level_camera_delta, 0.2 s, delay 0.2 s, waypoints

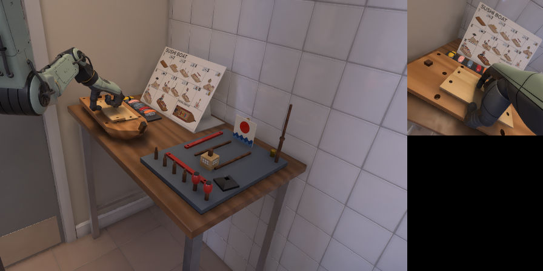R -349 470 1060, -8 99 15, 78 -3 62, 28, tips 22 24 129, 22 88 131, 8 54 76, -13 51 67. Base. Camera 1372, 5 46 89, 100 -10 0

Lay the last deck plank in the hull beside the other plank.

R500505500499500499485t500507498i501492498m500500501r500500501 B500500500
